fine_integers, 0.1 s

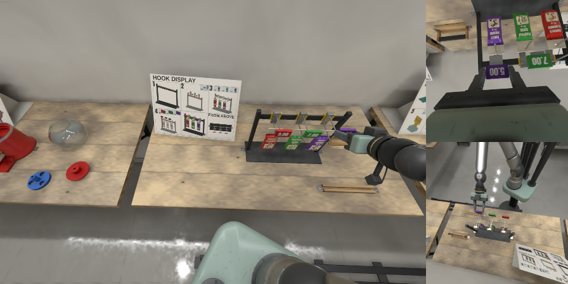R 517 -22 302, 70 37 -61, -46 89 1, 51. Base. Camera -5 185 775, 49 28 -83, 49 -87 0
51737,-2218,30226,-5254,21807,2690,5132,0,0,0

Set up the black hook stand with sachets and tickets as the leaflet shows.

51654,-2264,29773,-5277,21835,2688,4033,5,-10,-1
